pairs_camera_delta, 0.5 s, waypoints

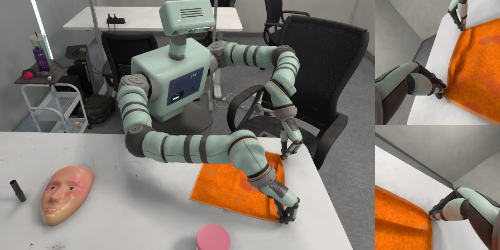R 232 223 675, 11 84 53, 78 26 -57, 0, tips 12 36 105, 18 40 105, 4 41 107. L 295 91 846, -14 84 52, -55 -50 67, 0, tips 12 -40 104, 19 -44 106, 4 -31 101. Camera 603, 0 -80 -61

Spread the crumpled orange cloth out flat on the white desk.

R: position x=+6 y=+4 z=-1 rotation rx=+0.0 ry=+0.0 rz=+0.0 thumb thumb_x=+3 thumb_y=+24 thumb_z=-10 index index_x=-2 index_y=-14 index_z=-6 middle middle_x=+0 middle_y=-9 middle_z=-5 | L: position x=+6 y=+3 z=+2 grip=+1 thumb thumb_x=+3 thumb_y=-18 thumb_z=-8 index index_x=-3 index_y=+17 index_z=-8 middle middle_x=+0 middle_y=-1 middle_z=+0
